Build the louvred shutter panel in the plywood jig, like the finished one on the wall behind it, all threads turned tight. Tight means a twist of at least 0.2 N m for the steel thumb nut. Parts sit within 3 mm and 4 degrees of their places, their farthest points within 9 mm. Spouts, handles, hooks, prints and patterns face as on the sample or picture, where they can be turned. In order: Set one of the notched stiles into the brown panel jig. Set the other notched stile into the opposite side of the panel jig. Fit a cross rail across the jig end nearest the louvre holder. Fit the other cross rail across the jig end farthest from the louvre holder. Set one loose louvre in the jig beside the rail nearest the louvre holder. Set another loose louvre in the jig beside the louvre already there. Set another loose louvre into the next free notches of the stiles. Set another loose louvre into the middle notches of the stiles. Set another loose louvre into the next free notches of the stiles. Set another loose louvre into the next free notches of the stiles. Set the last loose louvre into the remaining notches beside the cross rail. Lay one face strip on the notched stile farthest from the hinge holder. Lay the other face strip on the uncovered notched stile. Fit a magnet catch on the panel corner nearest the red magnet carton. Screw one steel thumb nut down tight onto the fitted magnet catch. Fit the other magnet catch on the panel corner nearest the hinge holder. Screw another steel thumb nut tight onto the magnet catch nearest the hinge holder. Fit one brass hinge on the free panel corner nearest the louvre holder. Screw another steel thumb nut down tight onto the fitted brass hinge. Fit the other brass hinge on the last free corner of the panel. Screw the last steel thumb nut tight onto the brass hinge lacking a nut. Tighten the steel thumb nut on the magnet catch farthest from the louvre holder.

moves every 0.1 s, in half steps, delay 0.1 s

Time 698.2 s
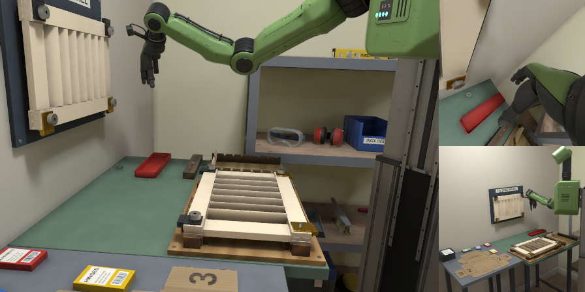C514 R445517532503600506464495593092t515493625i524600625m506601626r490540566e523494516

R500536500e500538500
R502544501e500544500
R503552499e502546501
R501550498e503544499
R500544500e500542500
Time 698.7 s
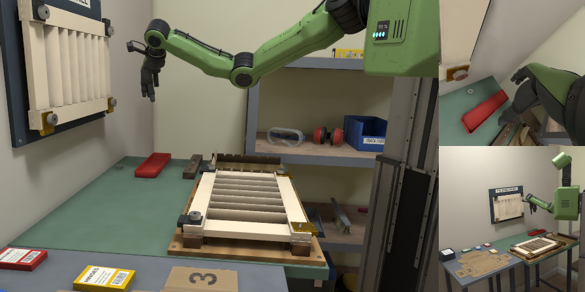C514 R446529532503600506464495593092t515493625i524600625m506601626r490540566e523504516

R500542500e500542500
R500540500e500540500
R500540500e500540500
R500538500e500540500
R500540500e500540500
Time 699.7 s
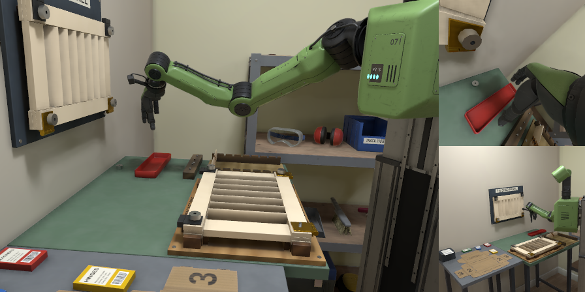C514 R445552532503600506464495593092t515493625i524600625m506601626r490540566e523527516

R500540500e500540500
R500540500e500540500
R502538501e500540500
R502540501e500542500
R500540500e500542500
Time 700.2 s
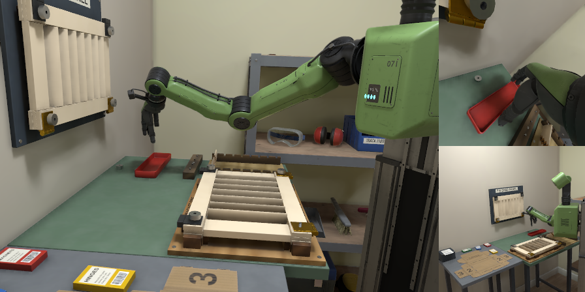C514 R446563532503600506464495593092t515493625i524600625m506601626r490540566e523538516

R501540498e500542500
R501538498e500540500
R500534500e498538499
R500524500e497530501
R502512501e497518501
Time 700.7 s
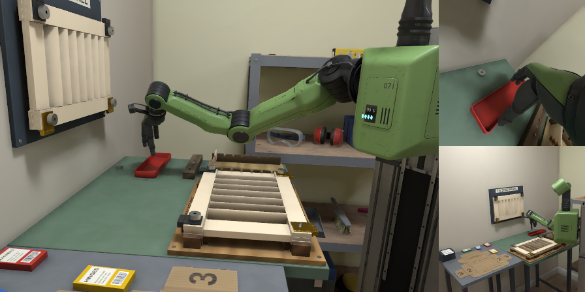C514 R445573532503600506464495593092t515493625i524600625m506601626r490540566e523549516

hold
hold
hold
hold
R483490501498494499500
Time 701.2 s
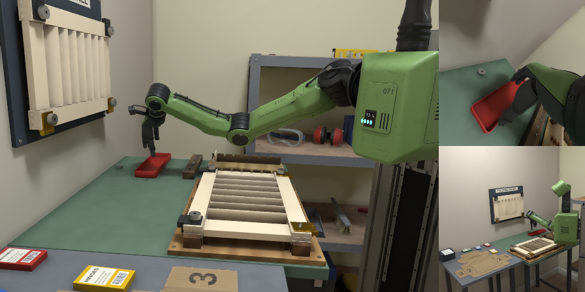C514 R446574532503600506464495593092t515493625i524600625m506601626r490540566e523551516

R467480504494488498500
R455494504494484498500
R448520504494478498500
R446536504496476501500
R447540502497476503500
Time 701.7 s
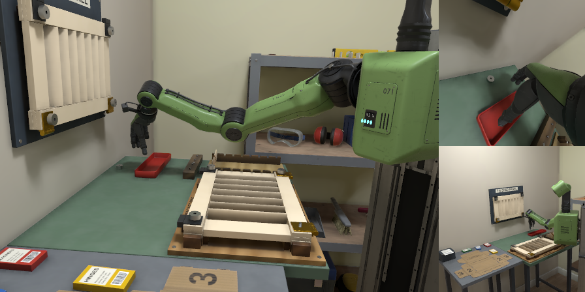C514 R435575533504600502451501587092t515493625i523600625m506601626r490540566e518547512

R449540501497476503500
R451540501498478506500
R460534500498480506500
R471526499501486504500
R485512500501492504500
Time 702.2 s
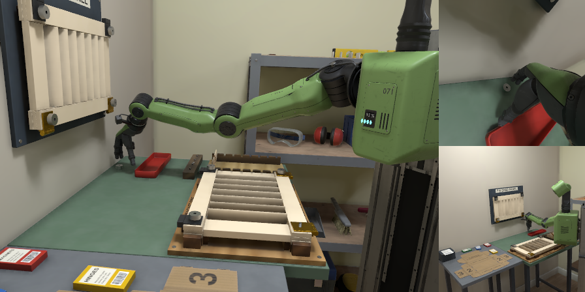C514 R423585534502600500434501575092t515493625i523600625m506601626r490540566e513542506

R496504499
hold
hold
R497516501500498500500
R497532501
R498532499498498499500
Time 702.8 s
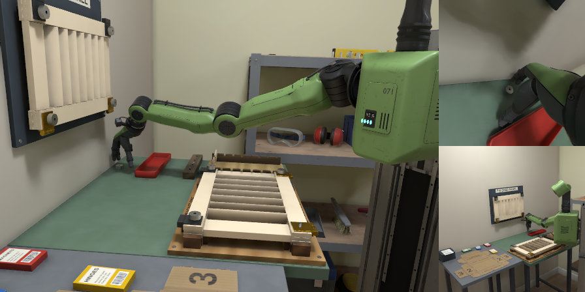C514 R422587534500600501432500574092t515493625i523600625m506601626r490540566e512542505

R500524500500498500500
R500512500
hold
hold
Rt500504500i500494500m500495500
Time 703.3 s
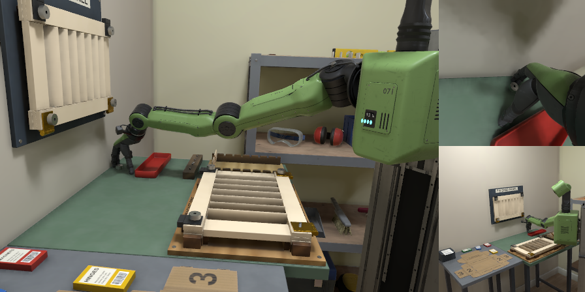C514 R421592534500600500431500573092t515493625i523600625m506601625r490540566e512542504

hold
Ri500495500
Rt500503499i500495500m500495500
Rt500503500i500494500m500495500
Rt500504500i500494500m500495500
Rt500505500i500494500m500495500
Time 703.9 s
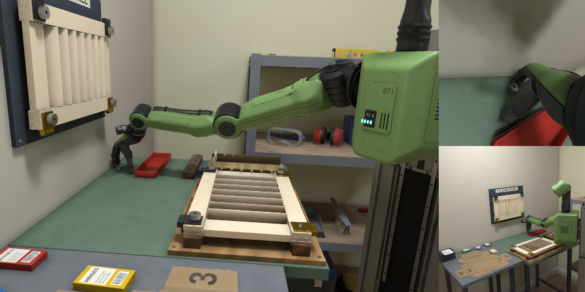C514 R421592534500600500431500573078t515499624i523591625m506594625r490540566e512543504

Ri500494500m500495500
Rt500504500i500494500m500495500
Rt500504500i500495500m500495500
Rt500505500i500495500m500495500
Ri500495500m500495500
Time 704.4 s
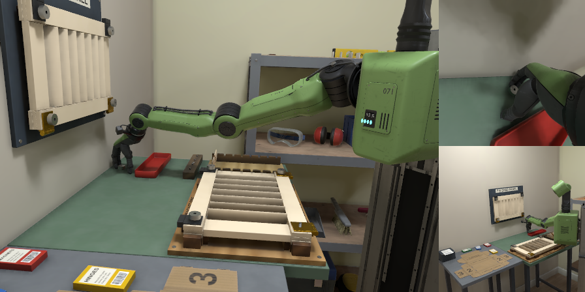C514 R421592534500600500431500573064t515506624i523582625m506588625r490540566e512543504

Rt500504500i500495500m500495500
Rt500505500i500495500m500495500
Ri500495500m500495500
Rt500505500i500495500m500495500
Rt500505500i500495500m500495500
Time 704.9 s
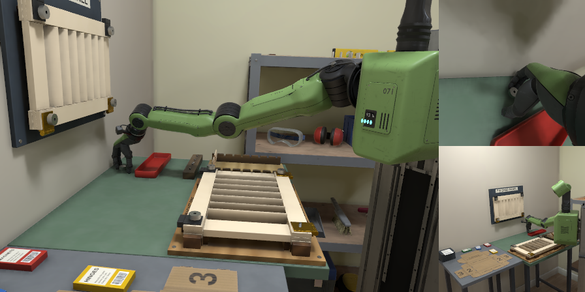C514 R421592534500600500431500573051t515512624i523574625m506580625r490540566e512542504

Rt500505500i500495500m500495500
Rt500505500i500495500m500495500
Rt500505500i500495500m500495500
Rt500505500i500495500m500495500
Rt500505500i500495500m500495500
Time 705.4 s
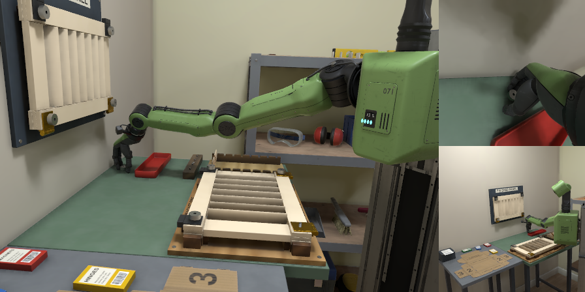C514 R421592534500600500431500573038t515517625i523567625m506573625r490540566e512542504

Rt500506500i500495500m500495500
Rt500506500i500495500m500495500
Rt500506500i500495500m500495500
R499502502500500500500t500507500i500495500m500495500
Rt500507500i500495500m500495500
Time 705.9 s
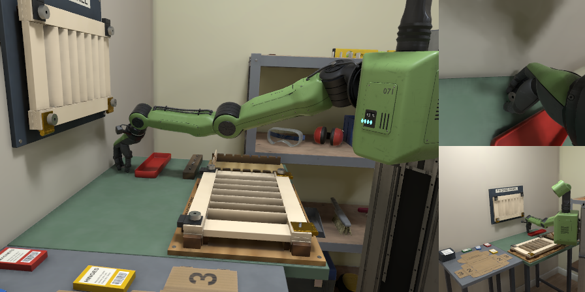C514 R421592534500600500431500573024t515523625i524559625m506565625r490540566e512542504

Rt500507500i500495500m500495500
Rt500502499m500500499
Rt500508498i499498499m500498499
Rt501512497i499497498m500496498r500500497
Rt501516496i499496498m500494498
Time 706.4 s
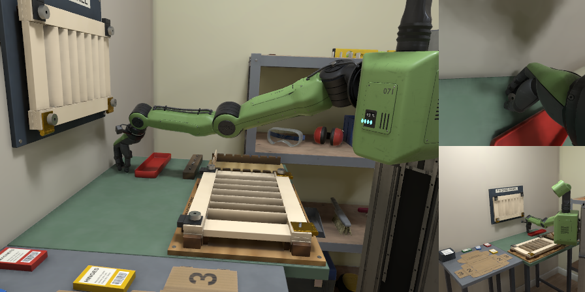C514 R421592534500600500431500573017t515526625i524555626m506562625r490540566e512542504

Rt501514497i499495498r500500497
Ri499494498m500493498r500500497
hold
R500502500r500500497
hold
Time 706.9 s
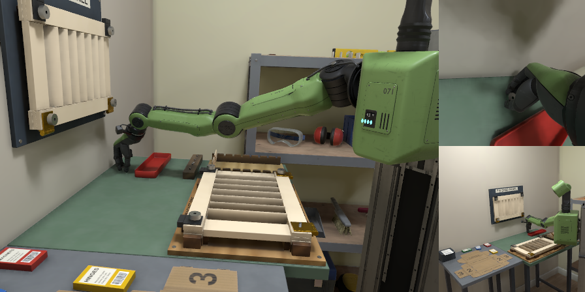C514 R421592534500600500431500573015t515528625i524555625m506562626r490541561e512542504

Rt500507499i499497499m500497499r500500499
Rt500501500i500501500m500499500r500500501
Rt500498500i500502500m500502500r500500502
Rt500497500i500503500m500503500
Rt500496500i500504500m500504500
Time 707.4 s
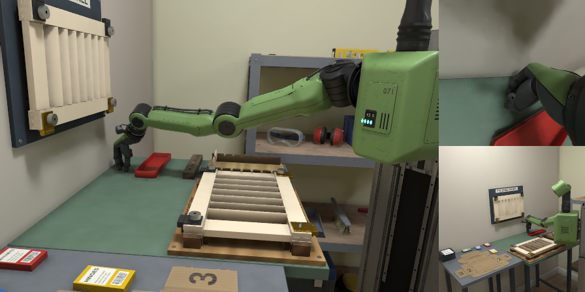C514 R421592534500600500431500573018t515527625i524557626m506563626r490540561e512542504

Rt500492500i500511500m500508500r500500501
Rt500490500i500513500m500510500r500500503
Rt500491499m500509499r500500503
Rr500500503
hold
